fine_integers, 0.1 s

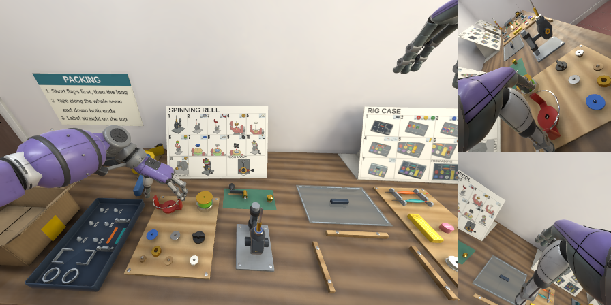R 531 -325 458, 0 0 -100, 100 0 0, 96, tips 15 -12 123, 21 106 124, 4 106 125, -13 107 122. L 562 231 79, 0 -2 -100, 0 100 -2, 96, tips 15 12 123, 24 -106 124, 7 -106 125, -10 -40 66. Base. Head 3 34. Camera 180 4 517, 82 4 -56, 5 -100 0
53058,-32502,45822,22205,22199,28,9600,1496,-1204,12306,2111,10564,12424,395,10633,12532,-1254,10668,12163,56213,23086,7871,-73,31391,-368,9600,1533,1243,12290,2388,-10583,12427,662,-10601,12527,-1007,-4017,6574,0,0,0,504,6003

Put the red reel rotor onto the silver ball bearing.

53063,-32487,45830,22205,22199,31,9600,1492,-1200,12307,2112,10562,12425,393,10631,12533,-1256,10666,12164,56271,22973,6622,-77,31376,-373,9600,1508,1181,12272,2390,-10592,12431,664,-10618,12525,-1012,-4078,6520,-7,8,0,507,6015
